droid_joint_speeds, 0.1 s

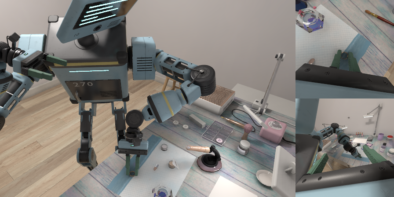R joints 87 27 -6 143 -84 82 13, 342 -80 378, 18 95 -26, 98 -18 4, 110. L joints -54 135 63 125 -140 62 88, 521 170 17, 57 -10 -82, -17 -98 -1, 23. Torso joints 328. Camera 1051 170 719, -82 9 -56, 10 100 1

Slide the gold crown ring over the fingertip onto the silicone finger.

[0.00, 0.00, 0.00, 0.00, 0.00, 0.00, 0.00, 0.00, 0.00, 0.00, 0.00, 0.00, 0.00, 0.00, 0.00, 0.85, 0.000]
